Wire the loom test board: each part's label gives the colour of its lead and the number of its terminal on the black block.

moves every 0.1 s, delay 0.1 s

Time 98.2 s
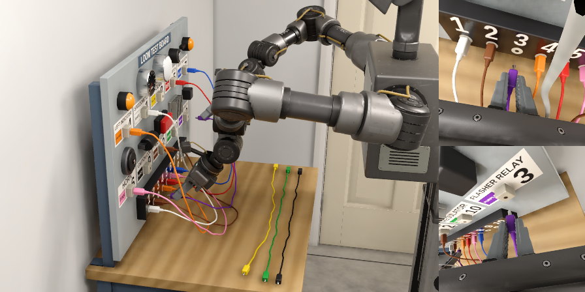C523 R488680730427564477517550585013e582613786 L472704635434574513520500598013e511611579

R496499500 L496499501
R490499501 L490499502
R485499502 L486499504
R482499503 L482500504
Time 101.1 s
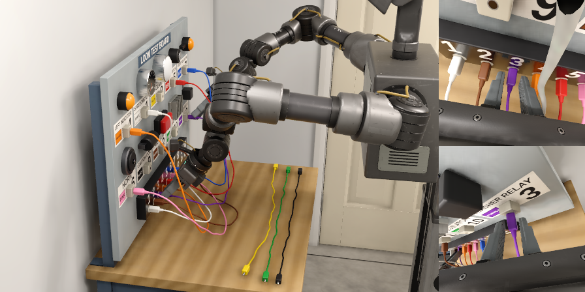C523 R484678731427564476517550585024e581612786 L467701636435575513520500598024e511610578

R553476503500500499500 L539457492500500499500
R561477501499499497500e547490517 L544455491499500497500e512455499
R562482497499497495500 L547459490498500494500e515453501
R556490493499497492500 L552464489498500491500
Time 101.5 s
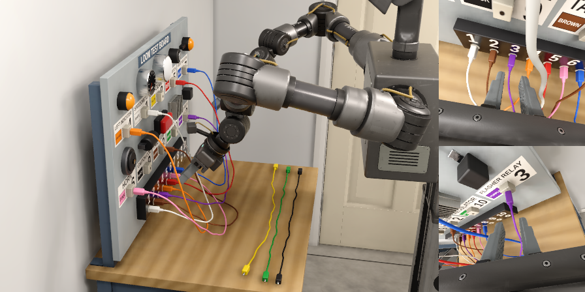C523 R503670732429565475517550585024e599609793 L481686634436576513520500598024e515594577

R550496490499500488500 L554471487498499488500
R547499486499507483500 L550483485497499486500
R544501485500515479503 L545493481496495485500
R533503487501523478500e463449472 L539499473497487486500e509482498
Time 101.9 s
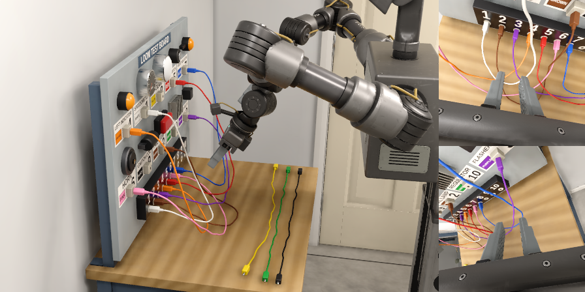C523 R524668728440576477529548583024e601601792 L502676629449585510519500598024e521582574

R522507491502528480500e452446463 L533501465499478488503e510483497
R510515496503529483500e447456458 L523504460500470491500e512480499
R504524498504529486500 L514509459500466494500e509485502
R500532500505529489500 L508517460500465497500
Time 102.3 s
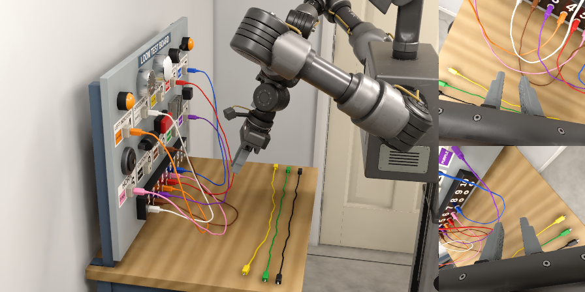C523 R532673725459591501571532562027e581584776 L514677613462592493481499598027e525575574

R500539500507530491500 L507526460499464500500
R502542499510530492500 L505534460497464503500
R507541497513530493500 L505538461495466506500
R515541496515530494500 L506539462493466507500
